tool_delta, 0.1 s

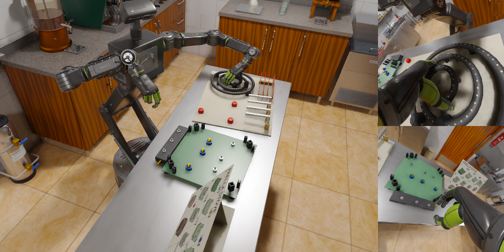R -147 782 1061, 0 100 0, 75 0 -66, 28, tips 16 25 124, 24 69 125, 7 69 125, -10 41 66, -22 39 60. L 319 1003 1617, 0 100 0, 95 0 32, 96, tips 17 10 123, 21 -112 119, 4 -105 125, -13 -105 122, -28 -103 103. Base. Camera 1948, 2 65 76, 100 -3 0

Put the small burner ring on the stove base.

R500500500500500500499t500500500i500500500m500501500r500500500l500500500 L500500479501500500493t499483503i499511504m500509501r500503501l500500500 B500500500
